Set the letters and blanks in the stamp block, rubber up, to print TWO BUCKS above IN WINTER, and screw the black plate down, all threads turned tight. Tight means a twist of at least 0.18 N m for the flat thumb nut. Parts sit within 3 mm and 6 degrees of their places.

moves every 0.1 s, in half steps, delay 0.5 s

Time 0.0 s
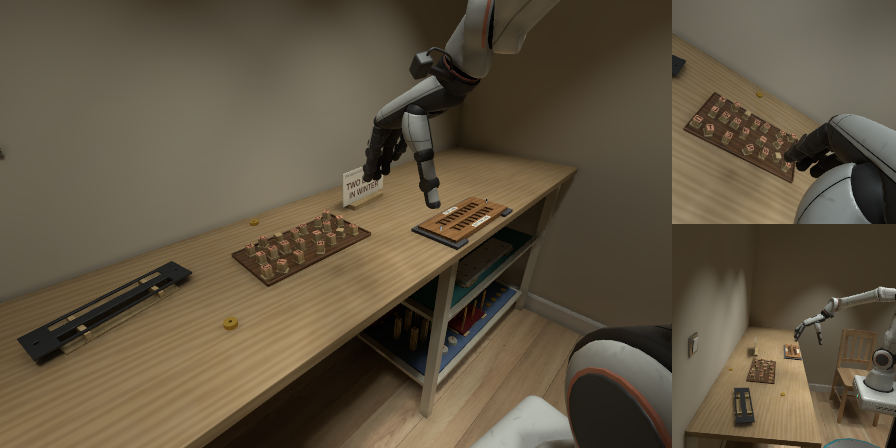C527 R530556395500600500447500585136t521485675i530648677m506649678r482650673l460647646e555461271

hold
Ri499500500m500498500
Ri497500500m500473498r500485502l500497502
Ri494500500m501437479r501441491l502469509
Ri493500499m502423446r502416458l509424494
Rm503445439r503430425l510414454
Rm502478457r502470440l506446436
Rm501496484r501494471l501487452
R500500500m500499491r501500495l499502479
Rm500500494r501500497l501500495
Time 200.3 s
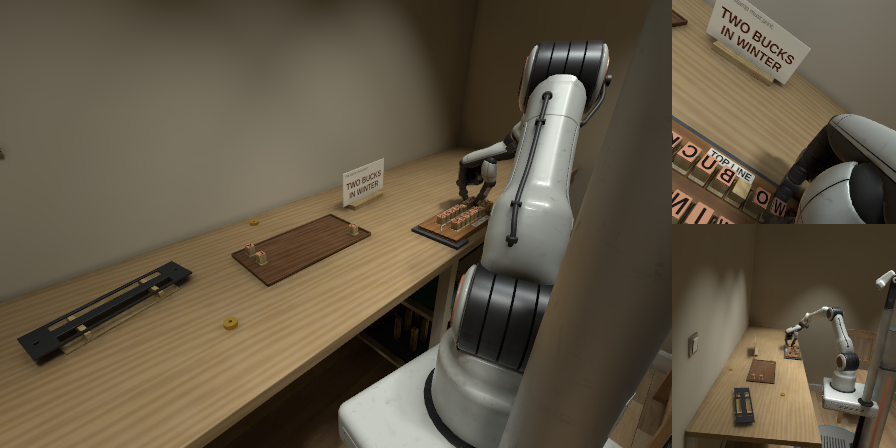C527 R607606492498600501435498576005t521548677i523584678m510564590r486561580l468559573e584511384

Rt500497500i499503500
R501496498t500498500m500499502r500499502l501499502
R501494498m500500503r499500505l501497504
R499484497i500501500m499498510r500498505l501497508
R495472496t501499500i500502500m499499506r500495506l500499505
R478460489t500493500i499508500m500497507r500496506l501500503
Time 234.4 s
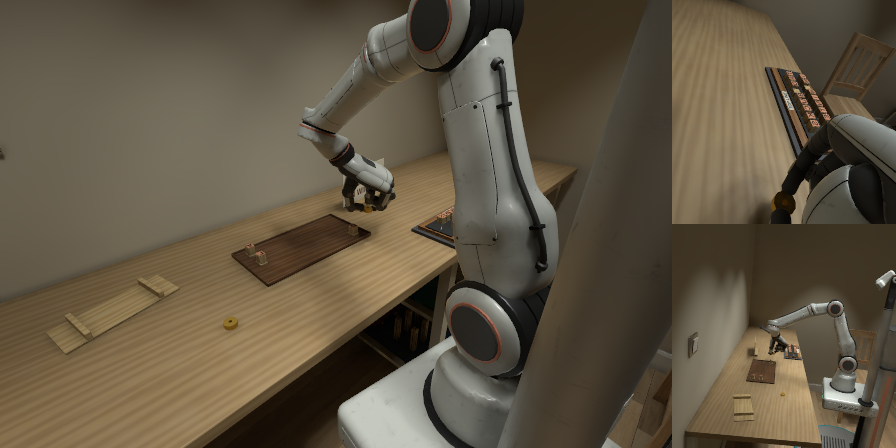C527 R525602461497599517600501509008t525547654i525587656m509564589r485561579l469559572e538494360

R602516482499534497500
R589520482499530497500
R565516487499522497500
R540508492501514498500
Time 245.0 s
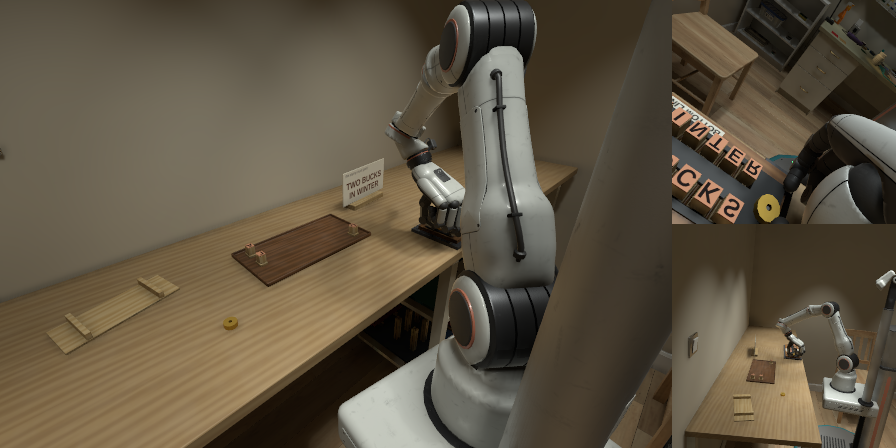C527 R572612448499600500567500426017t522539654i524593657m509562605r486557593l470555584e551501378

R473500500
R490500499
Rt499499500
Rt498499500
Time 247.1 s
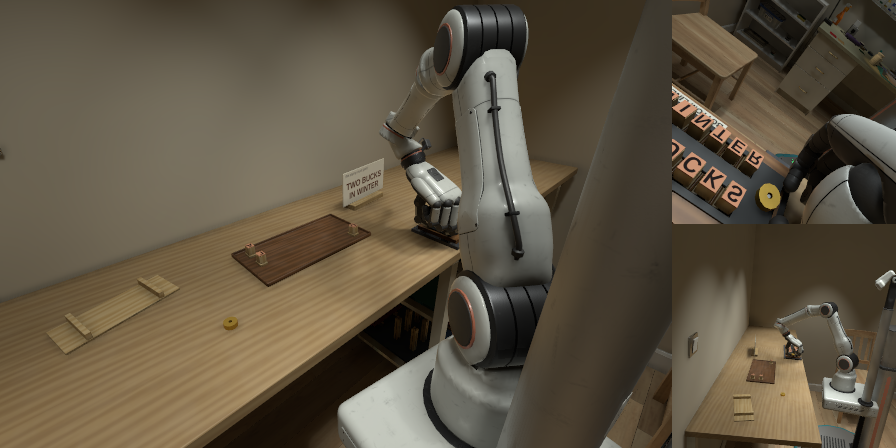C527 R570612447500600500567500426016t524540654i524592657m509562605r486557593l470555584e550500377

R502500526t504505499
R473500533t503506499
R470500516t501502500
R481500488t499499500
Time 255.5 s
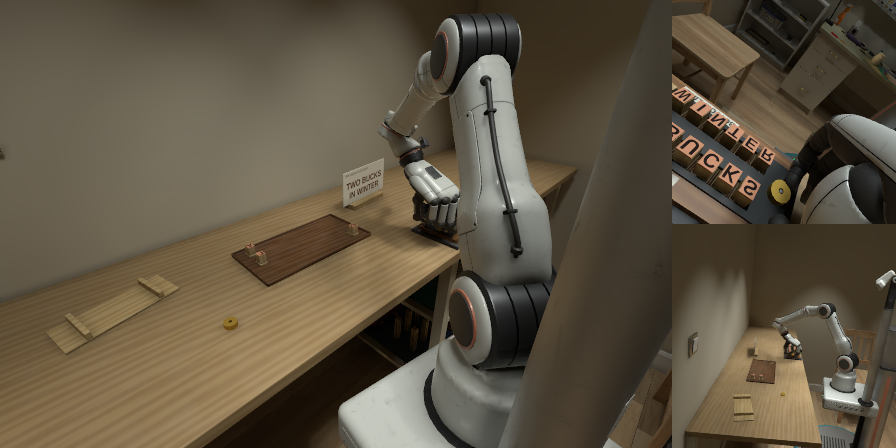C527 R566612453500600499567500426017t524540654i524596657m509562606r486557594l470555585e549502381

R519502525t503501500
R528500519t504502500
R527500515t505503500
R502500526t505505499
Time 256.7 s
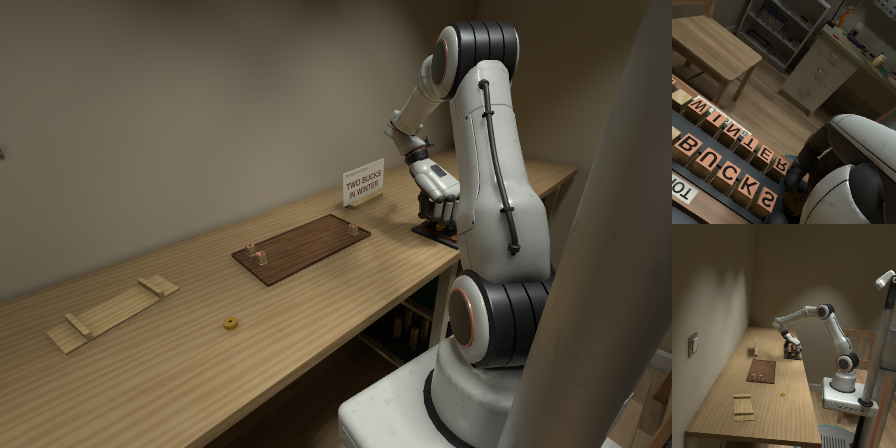C527 R572612457500600499567499426015t527541654i524594656m509562606r486557594l470555585e551505384

R541498450i500497499
R537500470i500499500
R517500505i500501500
R513502525i500501500
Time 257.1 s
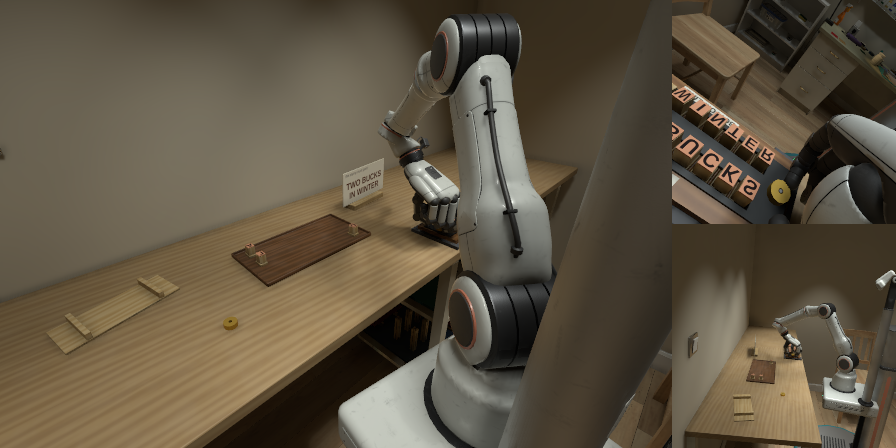C527 R567612453500600499567500426017t525540654i524596657m509562606r486557594l470555585e549503381

R519502527
R528500519t504502500
R527500515t505503500
R504500526t506506499
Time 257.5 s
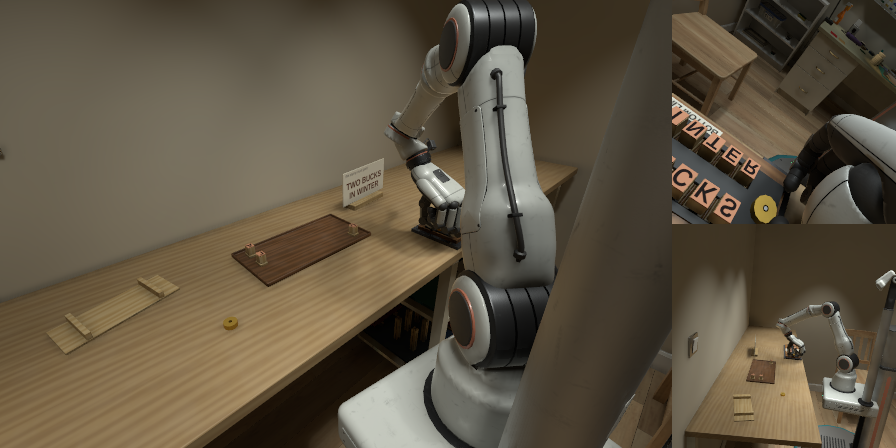C527 R571612446499600500567500426017t523539655i524593656m509562606r486557594l470555585e551499376

R477500535t505507499
R470500516t501502500
R479500487t498499500
R479498475i500499500
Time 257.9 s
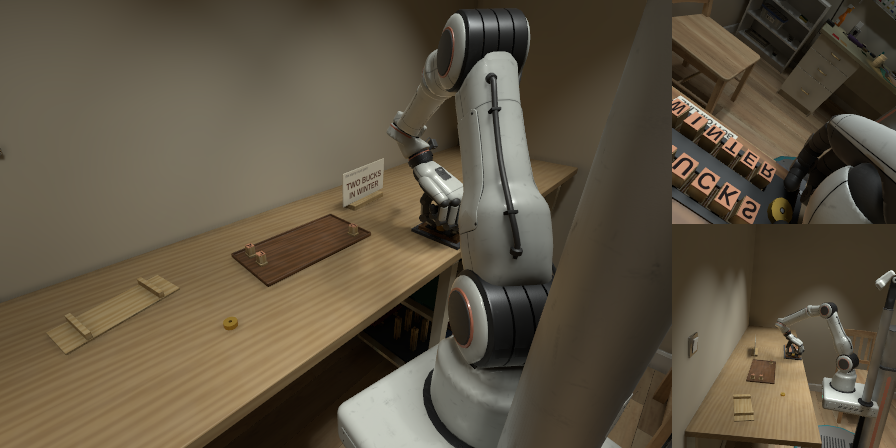C527 R575612452500600499568500426021t521535655i524594656m509562606r486557594l470555585e552502381

R472498477
R471498487
R476496490i500497500
R509496471
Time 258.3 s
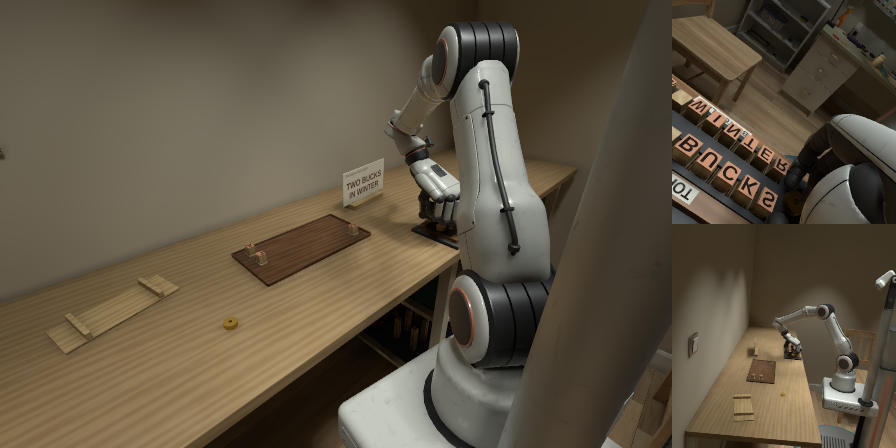C527 R572612457500600499567499426015t527542654i524594656m509562606r486557594l470555585e551505384

R541498450i500498500
R539500468i499500500
R517500507i500501500
R513502525
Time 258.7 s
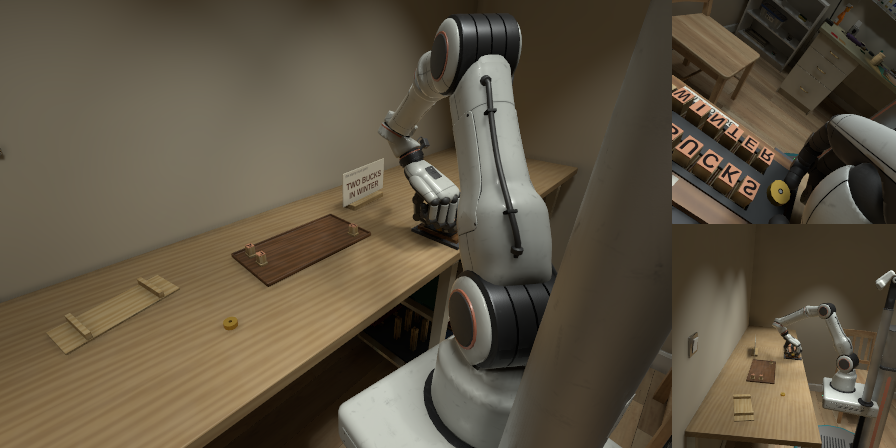C527 R566612453500600499567500426017t524540654i524595657m509562606r486557594l470555585e549502381

R519502525
R527500521t504503500i500499500
R527500513t506504500
R501500504t505506499
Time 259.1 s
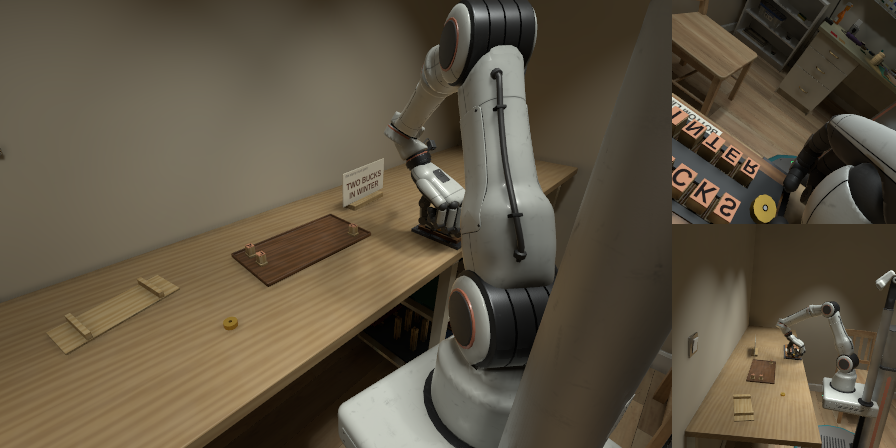C527 R572612447499600500567500426018t522538655i524593657m509562606r486557594l470555585e551500377

R475502499500498500500
R477502499500486500500t502506498
R490500497500474500500t500504499
R499500497502468501500t499499500
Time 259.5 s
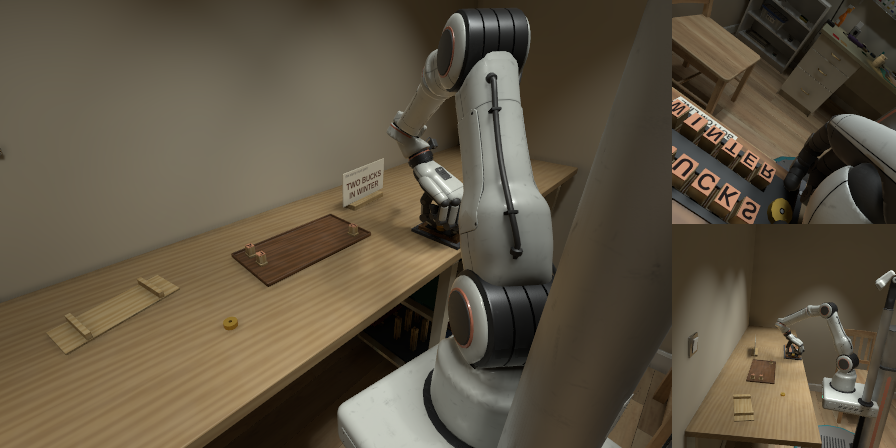C527 R574612451500600499568500426020t522536655i524594657m509562606r486557594l470555585e552502380

R501500498502466501500t498497500i500497500
R501500498500466500500i501492500
R501500498500470500500t498501500i500499500
R501498498500482500500t500510498i501494498m500500497r500500497l500500497
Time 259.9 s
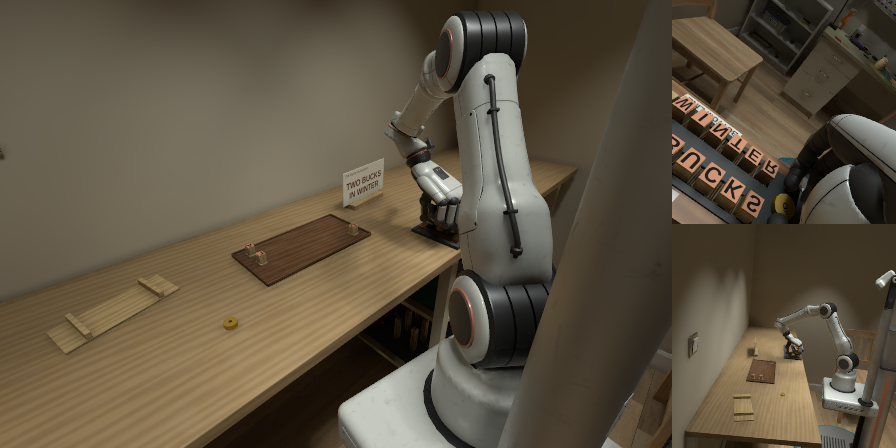C527 R572612452500600499573499431014t527542654i524593656m509562606r486557594l470555585e550501379

Rt501518494i502488494m500499495r500500496l501500496
R500498500t502521492i503483492r500500496l501501496
Rm500500495r500500496l501501496
R503498499502500501500t503519492i503483492m500500495r500500496l501501496
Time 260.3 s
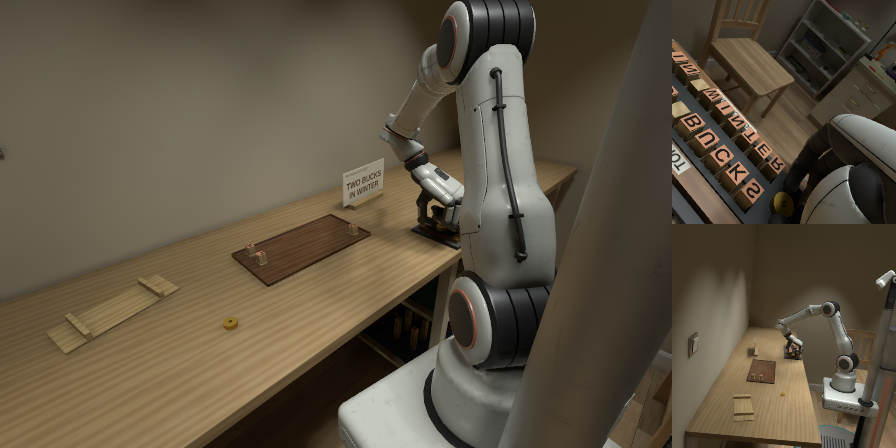C527 R572612452500600499586500449015t525540654i525590656m509562606r486557594l470555585e550498375

Rt503517493i503485493r500500496
Rt503519492i503483492m500500496r500501496l500501497
Rm500500496r499501496l500501497
Rm500500496r499501496l500501497
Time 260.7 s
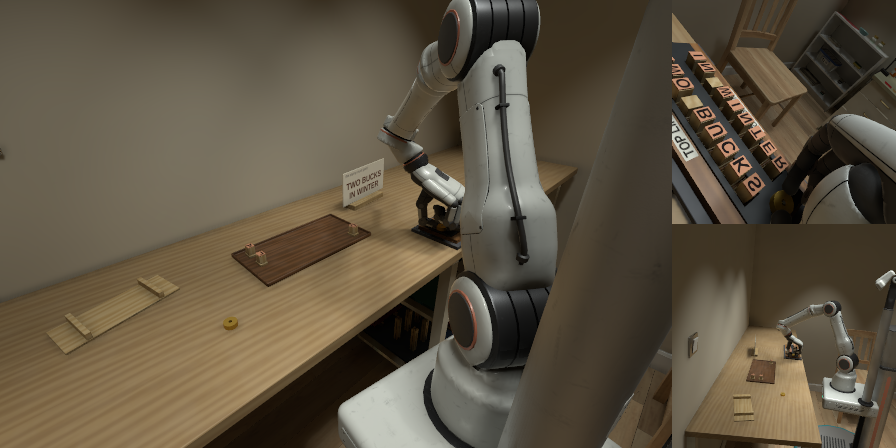C527 R572612452500600499590500457007t524546654i525587655m509561601r486557590l470556581e549497373

Rt503519491m500501496l500501497
Rr500502498
hold
Rm500502498r500502499l500501499
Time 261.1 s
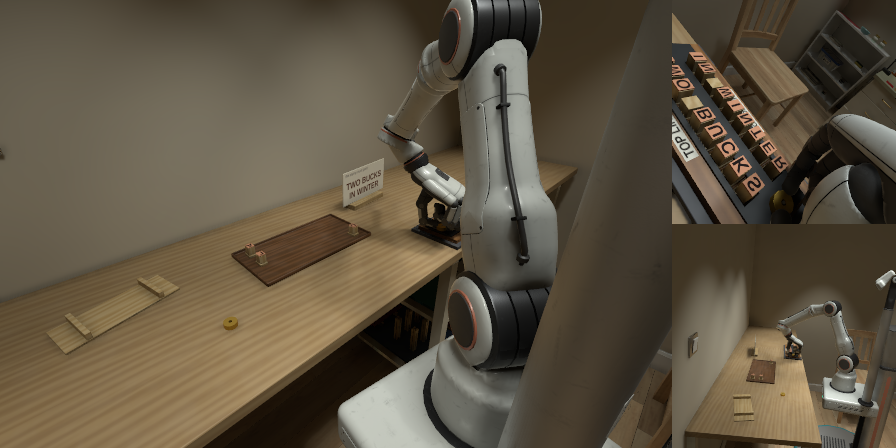C527 R572612452500600500590500457006t524546654i525587655m509561595r486557584l470557576e550497372

hold
R503500499500508500500r499502499
R503500499500522500500
R500500500498532499500
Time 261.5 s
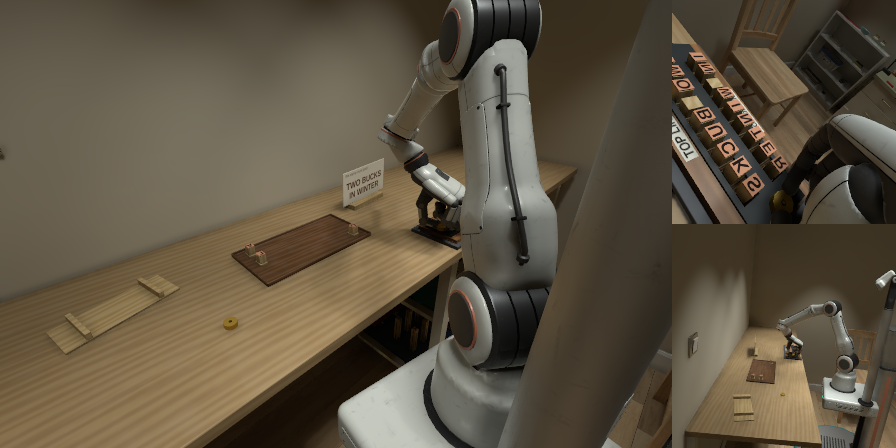C527 R572612452500600500590500457007t524546654i525587656m509562590r486559581l469559573e550497372

R500500500498536499500
R501500498500534500500
R501500498500534500500
R503500499500534500500
R503500499499534502500
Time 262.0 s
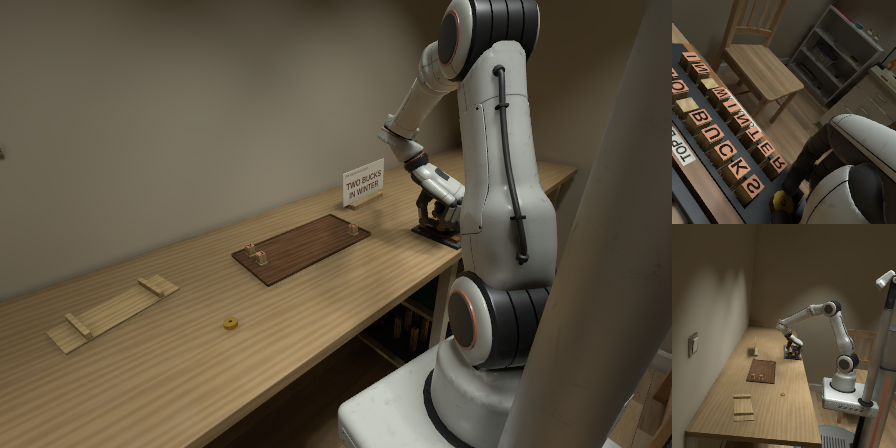C527 R572612452500600500587500451008t524546654i525587656m509564589r486561580l469560572e550498374

R501502498499534502500
R501502498500536500500
R503500499500536500500
R502500501499536502500
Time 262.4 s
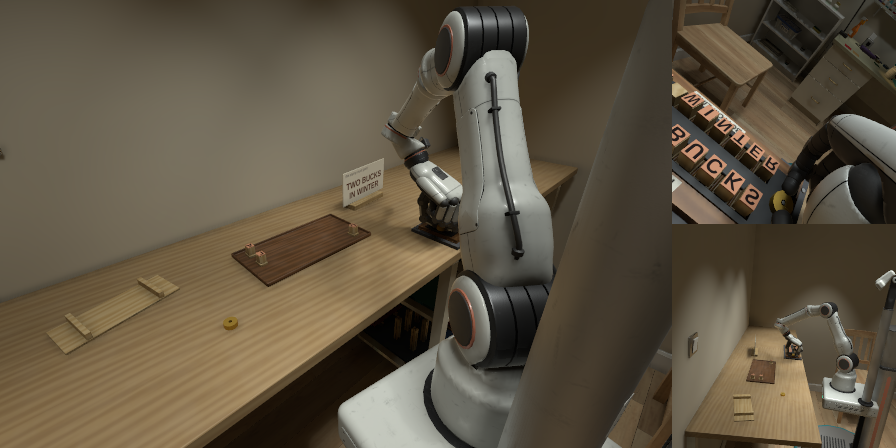C527 R572612452500600500572500430008t523546654i525587656m509564589r485561580l469560572e551501380

R503500499499526502500
R503500499500512500500t509519490i503485492
hold
hold
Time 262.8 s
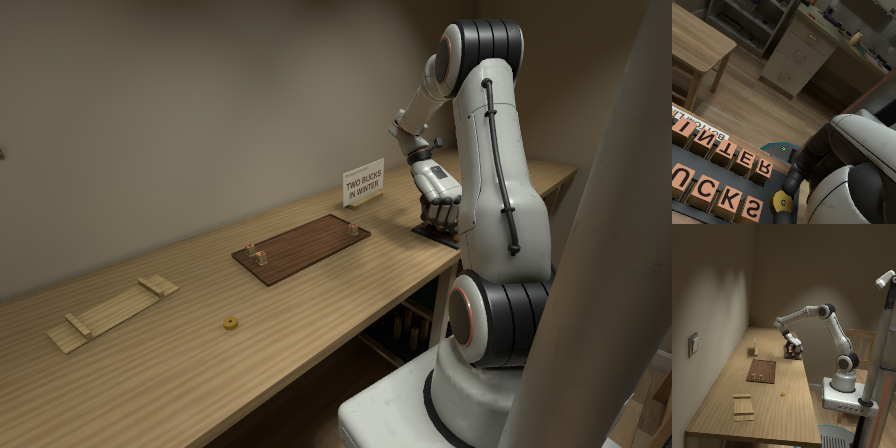C527 R572612452500600500552500414007t521546654i525586655m509564589r485561580l469560572e552505384

Rt504510496i501492497
Rt499500500i500499500
Rt500499500i500501500
Rt500498500i500502500
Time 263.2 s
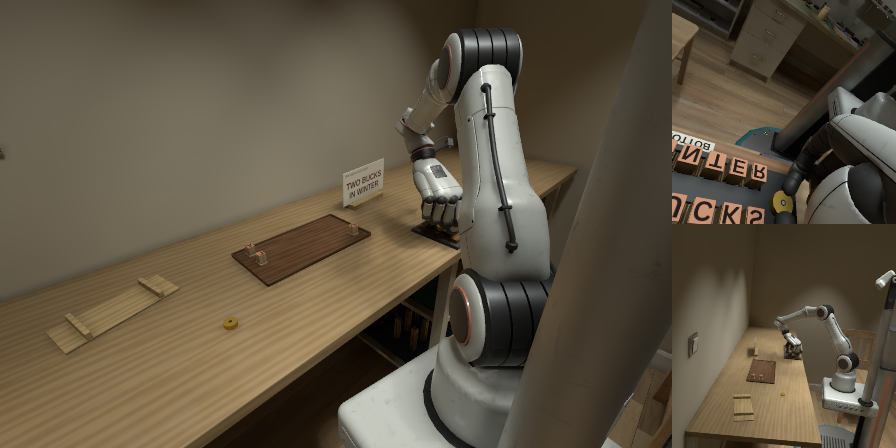C527 R571612453500600499535499406007t520547654i525586655m509564589r485561580l469560572e554507387

Rt501498500i500502500
Rt501498500i499503500
R501500498t503496501i499505501m500498506r500497504l501497503
R501498498t504495501m500497510r501496505l500498503
R501490498t504497500m500498512r500498509l501497508
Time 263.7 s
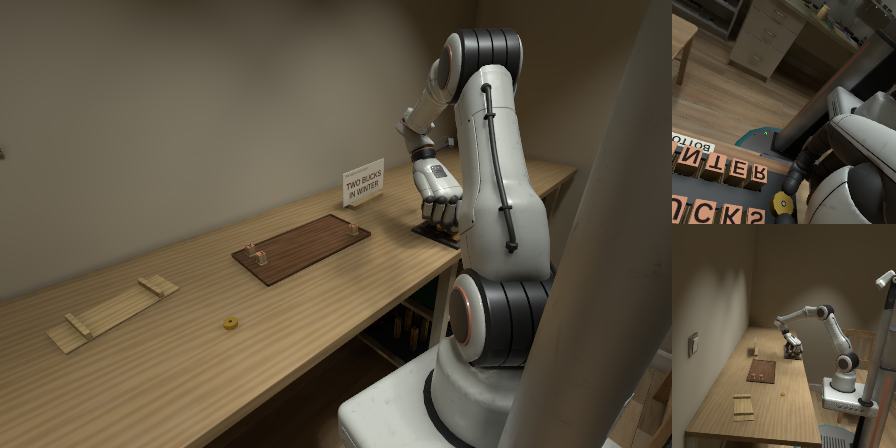C527 R572612453500600499535499406010t519544654i525587655m509564589r485561580l469560572e554507387

R499480497i500502500m500500509r500499506l501499505
R499470497t501498499i500503500m500501506
R495468494t500498500r500500503l501500502
R481470486500494500500m500500502r500500503l500500502
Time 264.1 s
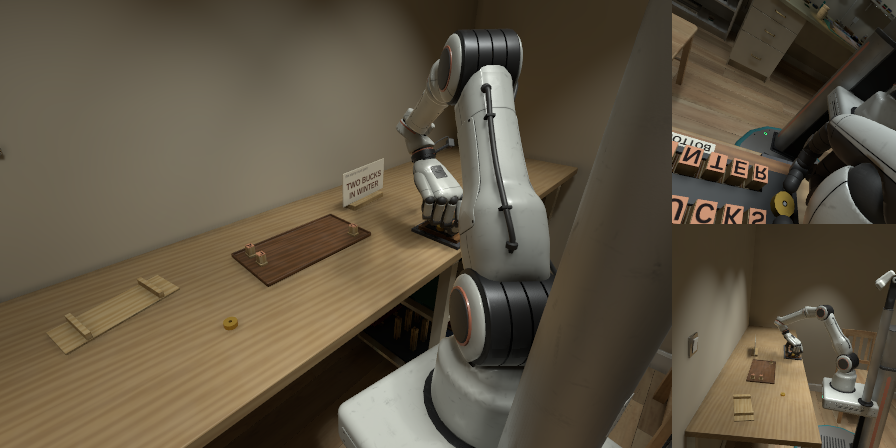C527 R572612453500600499535499406015t522540655i524592656m509562594r486558583l469557575e554507387

R464470474500488500500r500500503l500500502
R442468459500480500500r500500503l500500503
R424470447500474500500
R414482440500472500500
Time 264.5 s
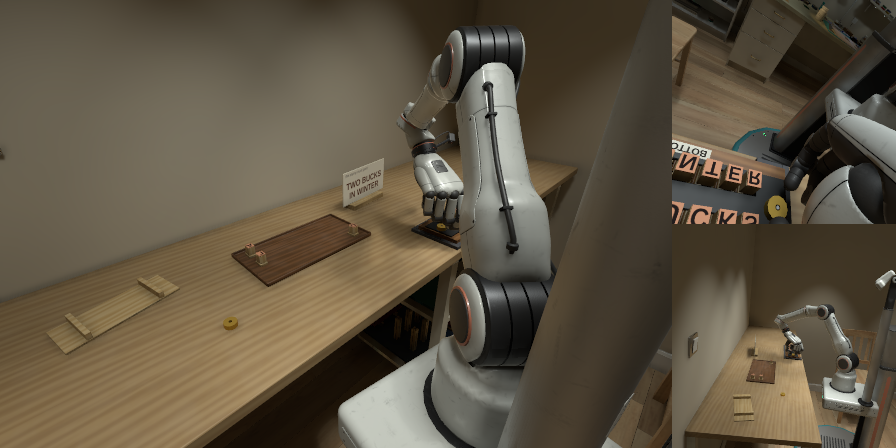C527 R572607453500600500535500406019t524538654i524595656m509562604r486557589l469556580e554506386

R413494437498472499500
R412498439498472499500
R412498441497470501500
R414498440497472501500
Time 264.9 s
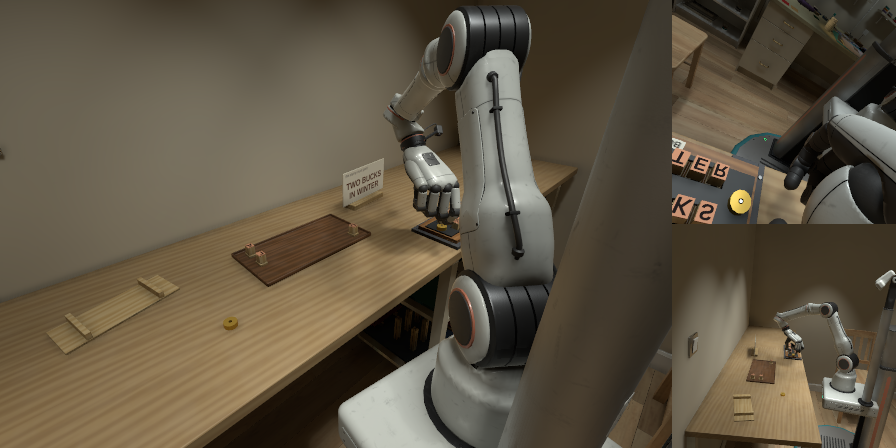C527 R562601446500600500546500411020t524537655i524595656m509562605r486557593l469556583e551501379

R414500440499472502500
R416500440499472502500
R416498440497472501500
R412498441497470503500
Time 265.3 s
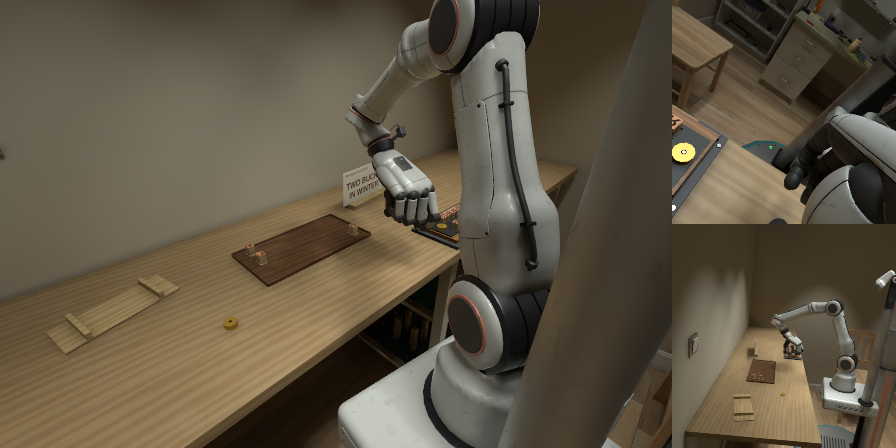C527 R543599433501600500564500423020t524537655i524596656m509562605r486557594l469556584e545494365

R412500441497470503500
R414500440499472502500
R414498440499472502500
R415498442497472503500
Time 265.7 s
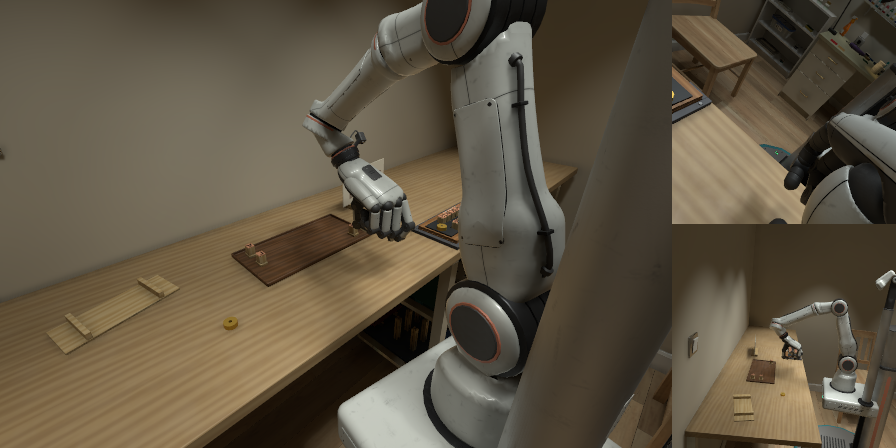C527 R524600420501600500580499440020t524537655i524596656m509562605r486557594l469556584e541491356

R415500442497472503500
R413500442499470502500
R415500442499472502500
R415510442497472503500
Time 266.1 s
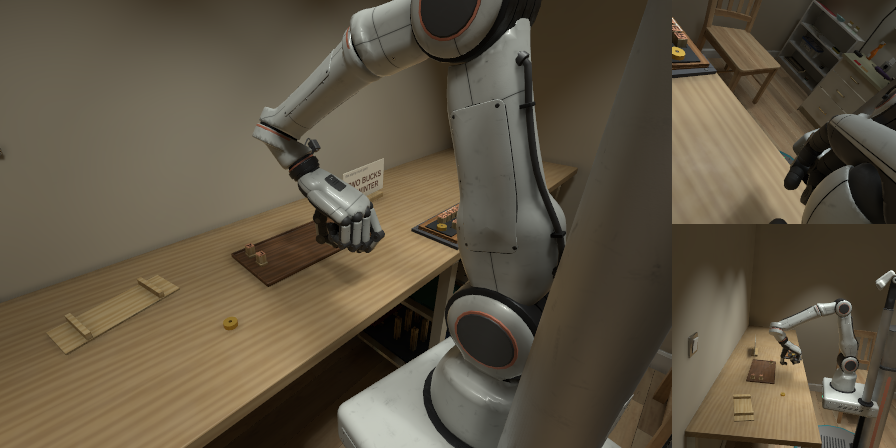C527 R502599405501600500592499462020t524537655i524596656m509562605r486557594l469556584e535491348

R413524442497470503500
R413532442499470504500
R415532444499472504500
R417530445499472502500
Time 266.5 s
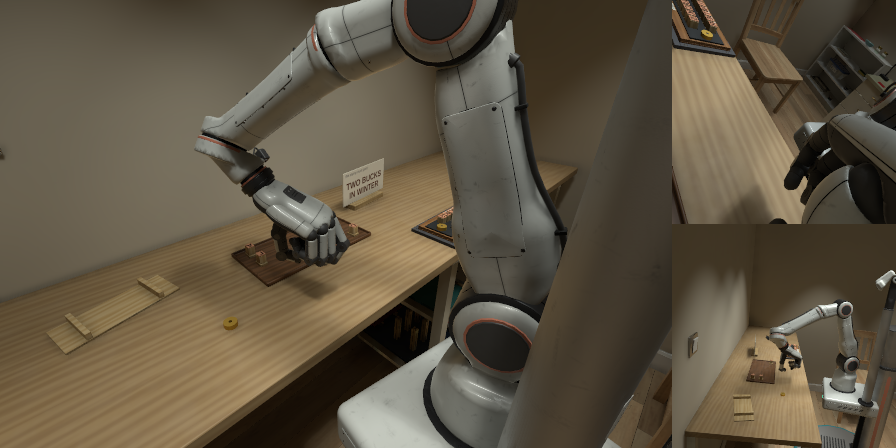C527 R483600392502600500599498483020t524537655i524596656m509562605r486557594l469556584e529492345

R424524449499474502500
R441516461499480504500
R465508479499488504500
R486504491
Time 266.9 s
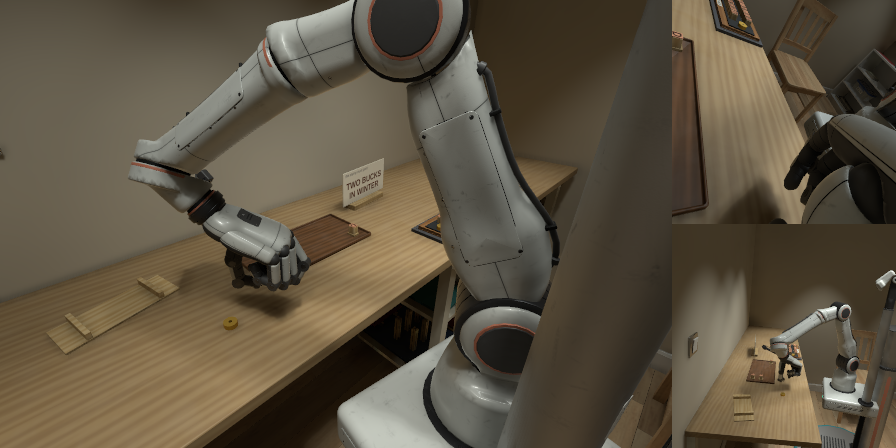C527 R466605381502600500600498503020t524537655i524596656m509562605r486557594l469556584e521494344

R496500499
hold
hold
hold
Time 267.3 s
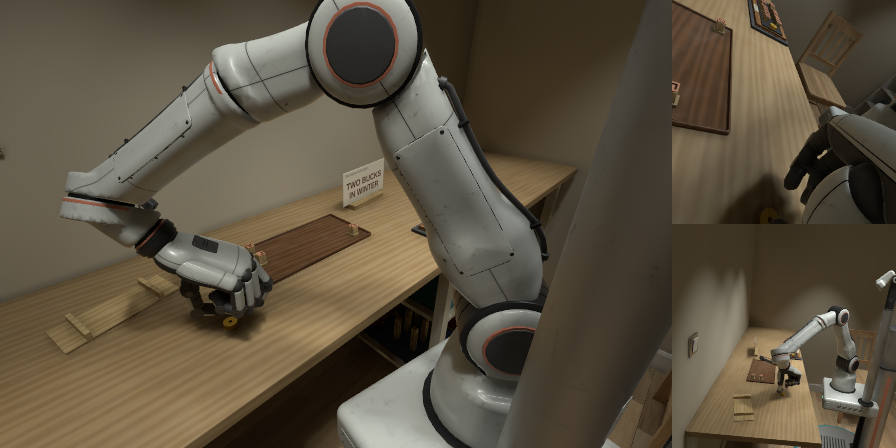C527 R450610370502600501598498521020t524537655i524596656m509562605r486557594l469556584e509500340

hold
hold
R504498501
hold
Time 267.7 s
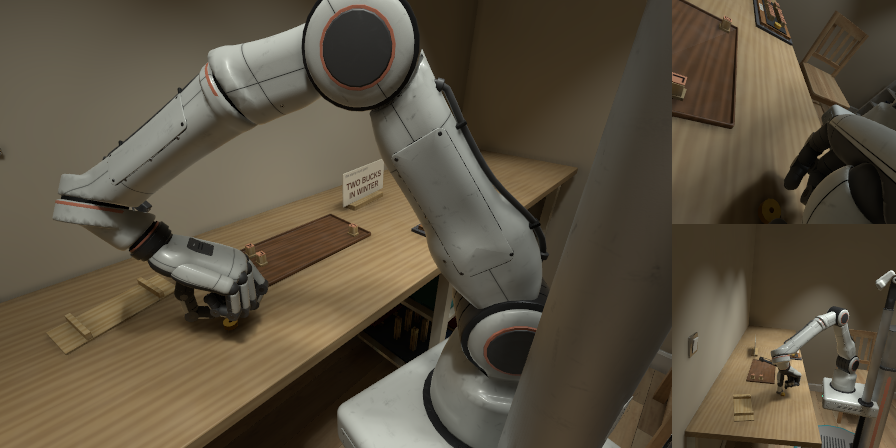C527 R450610370501600500598499521020t524537655i524596656m509562605r486557594l469556584e508500340

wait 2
R502512501
R502524501
R502528501
R502524501
R503518499
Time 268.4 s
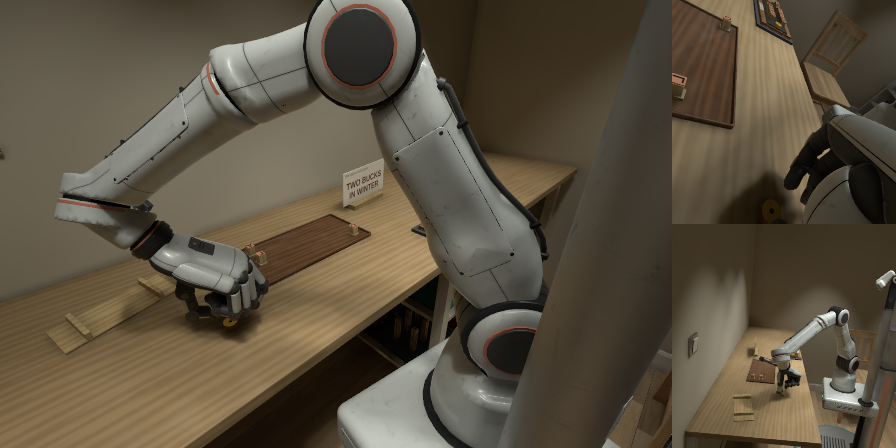C527 R450610370501600500598499521020t524537655i524596656m509562605r486557594l469556584e509500340

R502512501
R502506501
R503504499
R503504499i499501501
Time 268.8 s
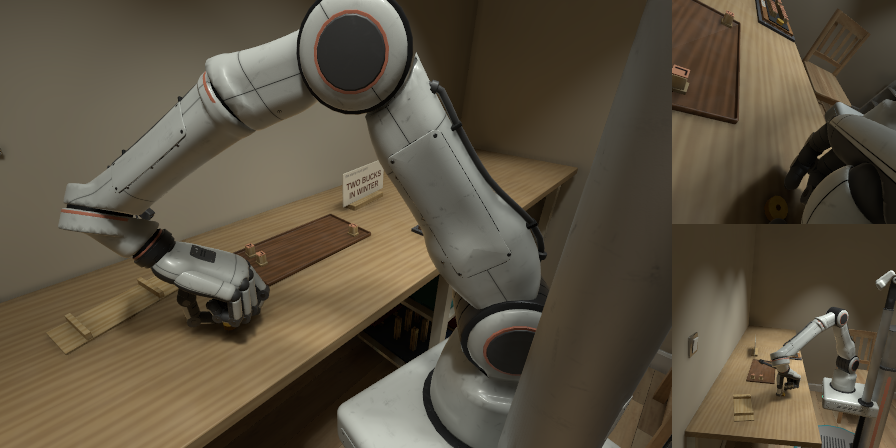C527 R450615370501600500598499521020t524537655i524596656m509562605r486557594l469556584e507501340

hold
Rt501503500i500499501
Rt501509500i501493501
Rt500502500i500500501
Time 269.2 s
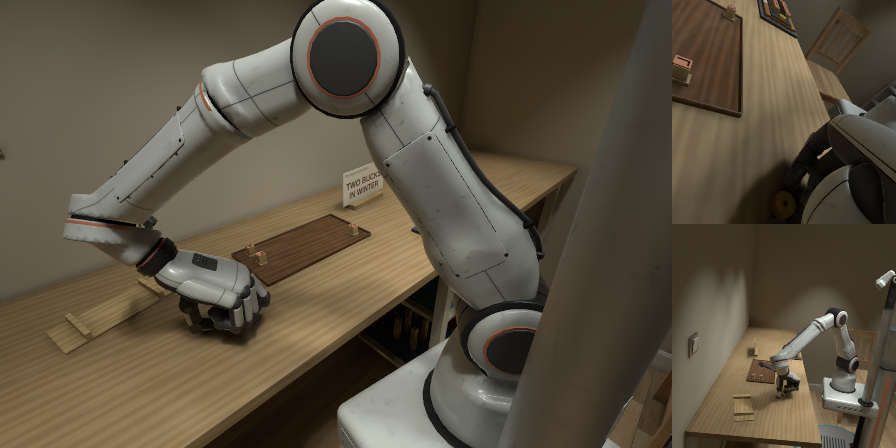C527 R450618370501600500598499521020t524537655i524595656m509562605r486557594l469556584e506502340

Rt500503499i500497500m500500498r500500498l501500499
Rt501506498i501494498m500499495r500500496l501501496
Rt501510497i501491497r500500496
R502502501t501509497i501492497m500500495r500500496l501501496
Rt500508498i501493498m500500495r500500496l501501497
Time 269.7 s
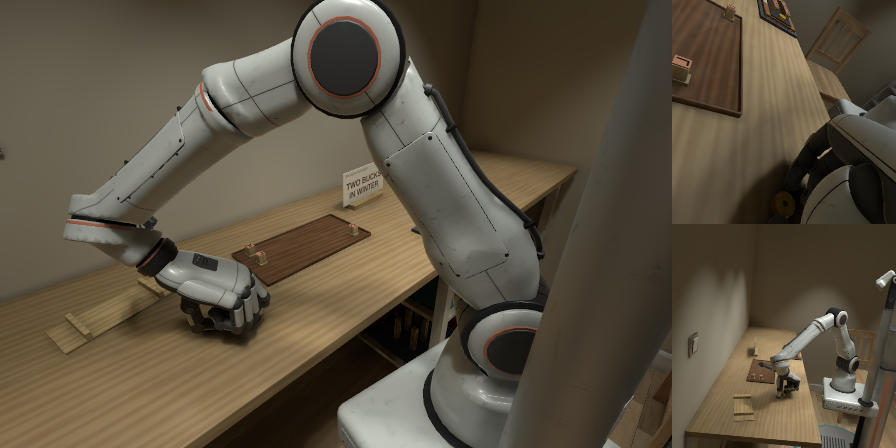C527 R450618370501600500598499521013t524542654i525592656m509562605r486557594l469556584e506502340

Rr500500496l501501497
Ri501492498m500500496r500501496l500501497
Rt501508497i502491497m500500496r500501496l500500497
Rt501509497m500500496r500501496l500501497
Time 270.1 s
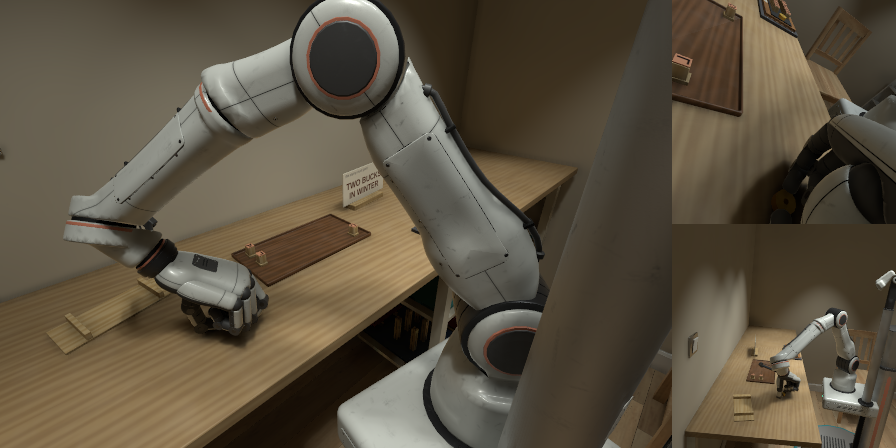C527 R450618370501600500598499521007t525546653i525588654m509561600r486557590l470557580e506502340

R502500501m500501497r500501496l500501497
R502496501
R502490501i501491497m500502498r499502498
R502482501
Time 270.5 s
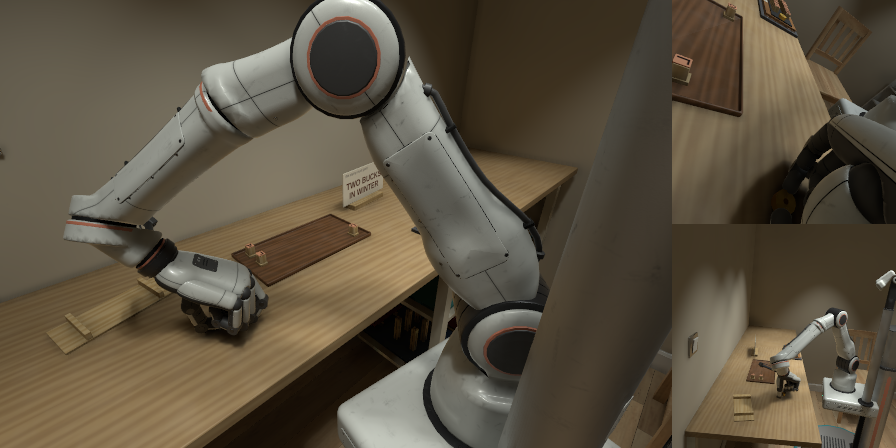C527 R450618370501600500598499521006t525547653i525588655m509561594r486558584l470558576e506502340

R502478501
R502476501t500510496i501490496m500501499r500502499l500500499
R506474502500498500500
R519470512498492499500
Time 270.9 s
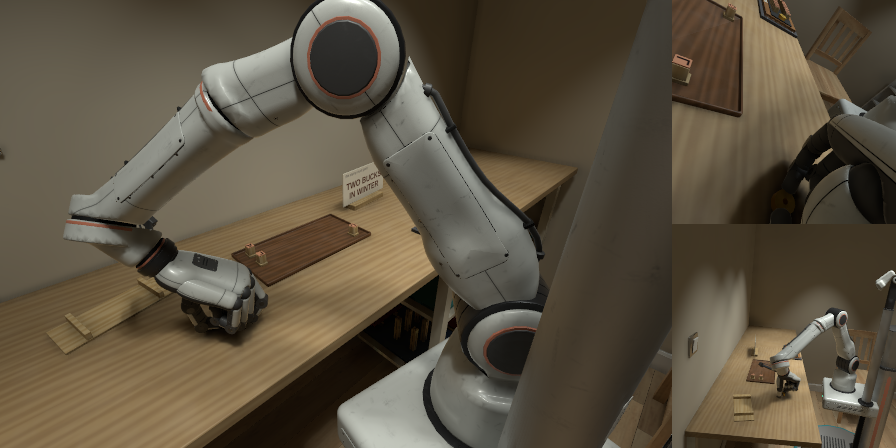C527 R450618370501600500598499521007t525547654i526588655m509562591r486559581l469559573e506502340

R536466526500486500500
R557462545500478500500
R575458557500470500500
R584466566502466501500
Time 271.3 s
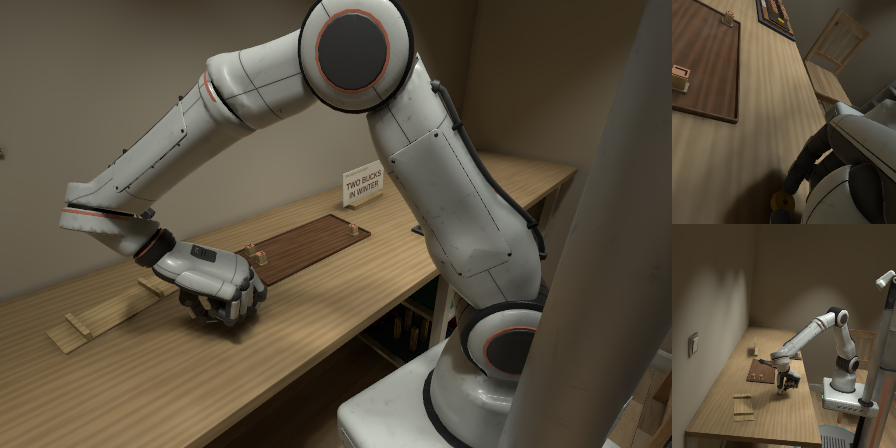C527 R450613371501600500598499522007t525547654i525588656m509564589r486561580l469559572e508501340

R584480568503466499500
R584490572503466497500
R584496572503466497500
R584498572503466499500
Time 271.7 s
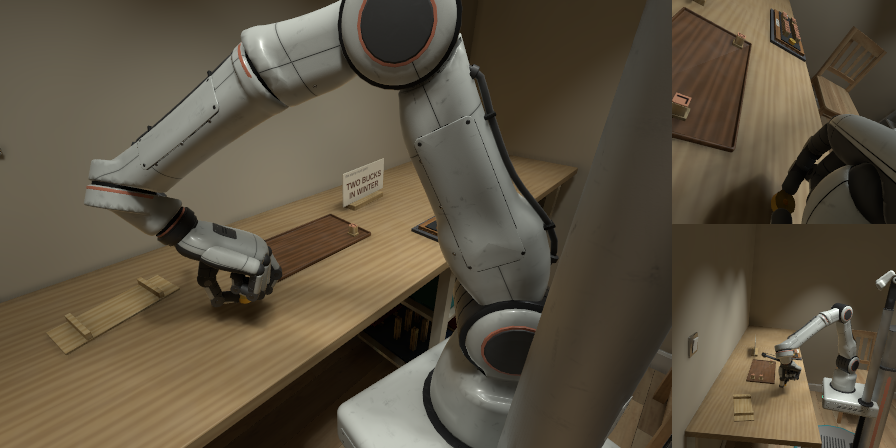C527 R459606378500600499594500535008t524547654i525588656m509564589r486561579l469559572e517495340

R582498572503468499500
R584498574503466499500
R584498574504466499500
R584498574505466497500
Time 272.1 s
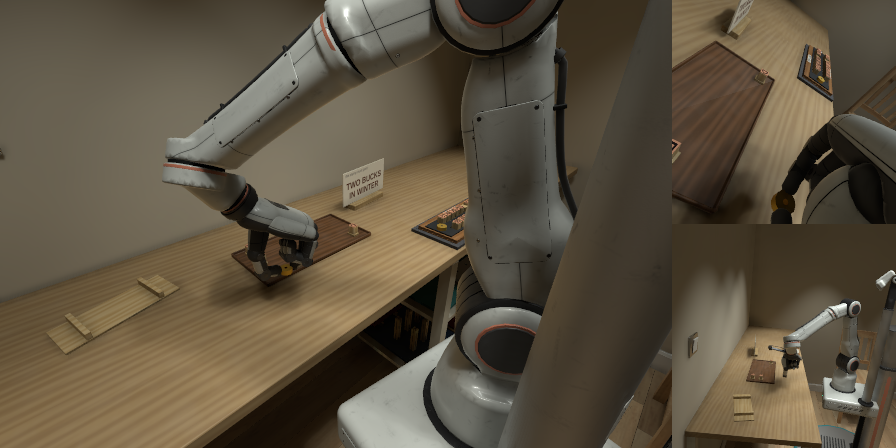C527 R477602393500600499581501559008t524547654i525588656m509564589r486561579l469559572e536489337

R584498574505466497500
R584498572504466499500
R583498570504468499500
R585498570504466499500
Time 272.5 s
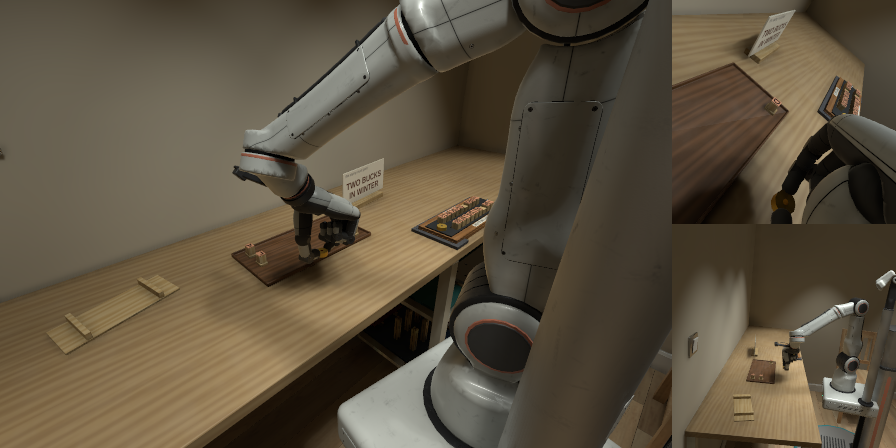C527 R497602411499600498561502579008t524547654i525588656m509564589r486561579l469559572e555487330

R582498565504466499500
R576498557504470499500
R569498553504474499500
R561496546504478499500
